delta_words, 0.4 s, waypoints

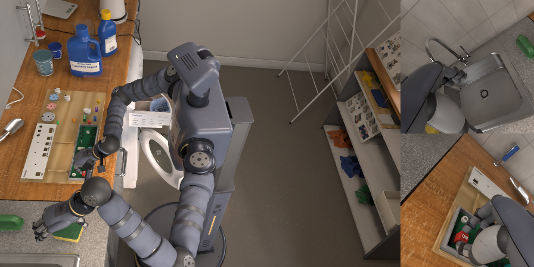R -309 1383 916, -6 100 2, -100 -6 -1, 5, tips 15 32 124, 16 61 125, 6 44 72, -10 40 64, -22 39 58. L -253 1029 496, 0 100 0, 99 0 17, 96, tips 15 12 123, 21 -106 124, 4 -106 125, -13 -107 122, -28 -104 102. Base. Camera 1431, 10 76 65, 99 -13 0

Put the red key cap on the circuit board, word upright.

R down 4 tipaway 0 close 2t500501500i500499500m500500500r500500501l500500500 L right 0 B500500500
